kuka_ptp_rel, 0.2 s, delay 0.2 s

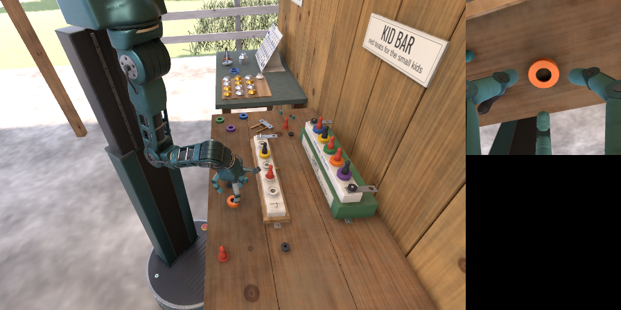R joints -6 -16 134 41 -106 116, 271 92 64, 0 0 -100, -6 -100 0, 70, tips 0 -43 152, 37 22 153, -38 22 152. Torso joints 754. Base. Camera 681 -364 747, -51 58 -64, 78 62 -5

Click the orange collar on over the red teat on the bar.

PTP_REL {A1 0.03, A2 -0.11, A3 -0.05, A4 -0.02, A5 0.10, A6 -0.12}
GRIP(70.2)
